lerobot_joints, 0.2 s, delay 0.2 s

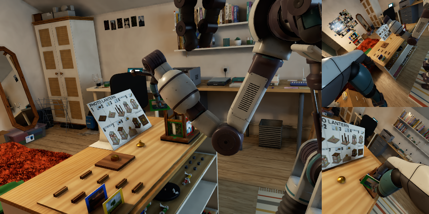R joints 29 -3 15 122 -54 -116 38, 518 -433 270, -4 -5 -100, 5 -100 5, 0, tips 22 50 152, 33 67 154, 10 67 153. L joints 90 127 -56 135 133 -72 -33, 247 454 572, 0 0 -100, -71 70 0, 119, tips 22 14 152, 30 -130 154, 6 -130 154. Torso joints 557. Base. Camera 294 758 568, 17 -95 -25, -98 -16 -8
{"right_j1.pos": 29.4, "right_j2.pos": -3.0, "right_j3.pos": 14.7, "right_j4.pos": 121.8, "right_j5.pos": -53.5, "right_j6.pos": -115.5, "right_j7.pos": 37.9, "right_grip.pos": 0, "right_thumb_x.pos": 21.7, "right_thumb_y.pos": 49.9, "right_thumb_z.pos": 152.3, "right_index_x.pos": 32.8, "right_index_y.pos": 66.7, "right_index_z.pos": 154.1, "right_middle_x.pos": 9.5, "right_middle_y.pos": 66.9, "right_middle_z.pos": 153.5, "left_j1.pos": 89.7, "left_j2.pos": 127.0, "left_j3.pos": -55.8, "left_j4.pos": 135.1, "left_j5.pos": 132.6, "left_j6.pos": -72.2, "left_j7.pos": -32.6, "left_grip.pos": 100, "left_thumb_x.pos": 21.5, "left_thumb_y.pos": 13.7, "left_thumb_z.pos": 151.9, "left_index_x.pos": 29.9, "left_index_y.pos": -129.6, "left_index_z.pos": 153.6, "left_middle_x.pos": 5.8, "left_middle_y.pos": -130.2, "left_middle_z.pos": 154.5, "t1.pos": 557.2, "forward.pos": 0.0, "left.pos": 0.0, "turn_left.pos": 0.0}

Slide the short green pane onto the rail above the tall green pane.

{"right_j1.pos": 32.2, "right_j2.pos": -0.7, "right_j3.pos": 25.4, "right_j4.pos": 117.7, "right_j5.pos": -59.9, "right_j6.pos": -114.2, "right_j7.pos": 41.7, "right_grip.pos": 0, "right_thumb_x.pos": 23.7, "right_thumb_y.pos": 69.9, "right_thumb_z.pos": 144.2, "right_index_x.pos": 31.2, "right_index_y.pos": 57.3, "right_index_z.pos": 150.2, "right_middle_x.pos": 8.2, "right_middle_y.pos": 57.1, "right_middle_z.pos": 148.7, "left_j1.pos": 89.7, "left_j2.pos": 127.0, "left_j3.pos": -55.8, "left_j4.pos": 135.1, "left_j5.pos": 132.7, "left_j6.pos": -72.3, "left_j7.pos": -32.7, "left_grip.pos": 100, "left_thumb_x.pos": 21.5, "left_thumb_y.pos": 13.7, "left_thumb_z.pos": 151.9, "left_index_x.pos": 29.9, "left_index_y.pos": -129.6, "left_index_z.pos": 153.6, "left_middle_x.pos": 5.8, "left_middle_y.pos": -130.1, "left_middle_z.pos": 154.5, "t1.pos": 557.0, "forward.pos": 0.0, "left.pos": 0.1, "turn_left.pos": 0.0}
